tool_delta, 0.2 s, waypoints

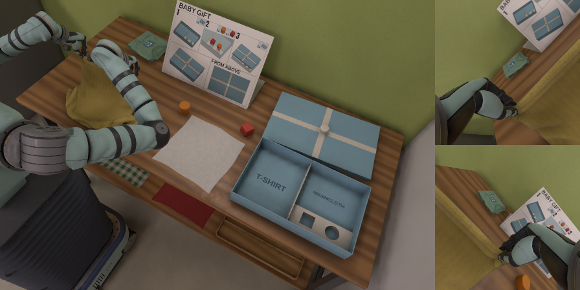R -262 844 851, 0 100 0, 47 0 88, 0, tips 11 32 104, 18 41 105, 3 42 105. L -464 845 958, 0 100 0, -47 0 -88, 0, tips 13 -31 106, 18 -42 105, 4 -41 105. Base. Camera 994, 5 83 55, 100 -7 0

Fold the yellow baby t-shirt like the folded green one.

R499529512500500500500t506535480i496477487m501488493 L500471511501500501500t505462478i496524486m500510494 B500500500
